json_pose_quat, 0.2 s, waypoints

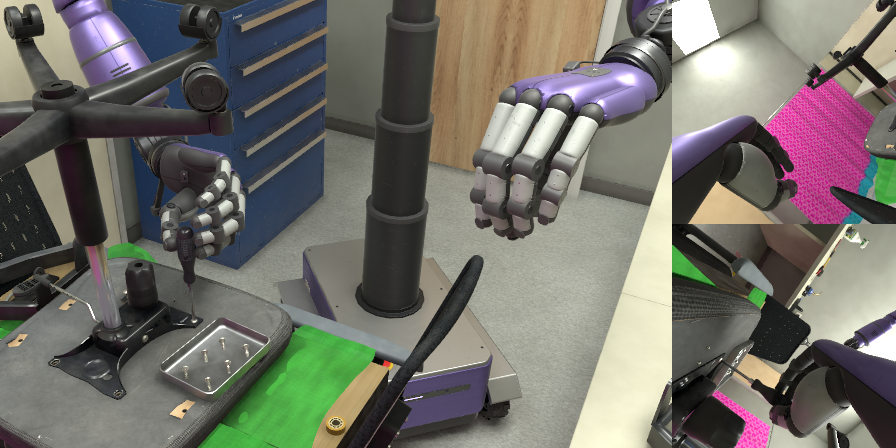R 537 -618 904, 91 -42 -5, 42 91 -1, 26, tips 27 56 217, 37 108 219, 7 109 219, -22 104 212, -48 108 191. L 950 -258 1140, 31 -46 -83, -19 83 -53, 16, tips 26 -61 217, 37 -103 219, 7 -103 219, -22 -104 213, -49 -108 191. Camera 1647 -705 1605, -81 26 -52, 29 96 2
{"right": {"position": [0.537, -0.618, 0.904], "rotation": [0.674, 0.151, 0.707, -0.150], "gripper": 0.026, "thumb": [0.027, 0.056, 0.217], "index": [0.037, 0.108, 0.219], "middle": [0.007, 0.109, 0.219], "ring": [-0.022, 0.104, 0.212], "little": [-0.048, 0.108, 0.191]}, "left": {"position": [0.950, -0.258, 1.140], "rotation": [0.126, -0.137, 0.947, -0.260], "gripper": 0.016, "thumb": [0.026, -0.061, 0.217], "index": [0.037, -0.103, 0.219], "middle": [0.007, -0.103, 0.219], "ring": [-0.022, -0.104, 0.213], "little": [-0.049, -0.108, 0.191]}}

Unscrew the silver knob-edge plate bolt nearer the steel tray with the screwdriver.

{"right": {"position": [0.537, -0.619, 0.900], "rotation": [0.674, 0.151, 0.707, -0.149], "gripper": 0.011, "thumb": [0.029, 0.082, 0.210], "index": [0.036, 0.092, 0.213], "middle": [0.007, 0.099, 0.215], "ring": [-0.022, 0.105, 0.212]}, "left": {"position": [0.950, -0.259, 1.140], "ring": [-0.022, -0.105, 0.213], "little": [-0.048, -0.108, 0.191]}}
